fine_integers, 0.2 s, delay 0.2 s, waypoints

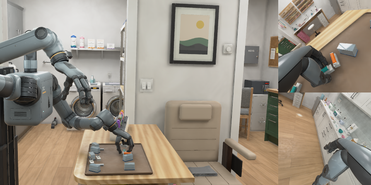R 349 -453 1261, 0 1 -100, 83 -56 0, 96, tips 17 -13 122, 29 106 123, 6 107 125, -18 107 121. L 529 86 885, 3 0 -100, -100 -3 -3, 28, tips 17 -24 123, 26 -69 125, 6 -69 125, -13 -40 67. Base. Camera 520 -1507 1424, 5 99 -13, 100 -5 3
34894,-45296,126055,-27644,-14784,-77,9600,1685,-1272,12193,2906,10598,12349,560,10701,12461,-1797,10680,12108,52895,8650,88515,-22452,21680,-406,2833,1654,-2442,12340,2554,-6918,12453,560,-6933,12477,-1306,-3978,6659,0,0,0

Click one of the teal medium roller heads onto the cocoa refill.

34841,-45322,126003,-27643,-14784,-78,9600,1682,-1267,12194,2905,10594,12350,560,10698,12462,-1797,10676,12109,52909,8581,88056,-22398,21677,-321,2288,1720,-2800,12342,2554,-6568,12452,560,-6533,12477,-1313,-3977,6669,-47,1,3
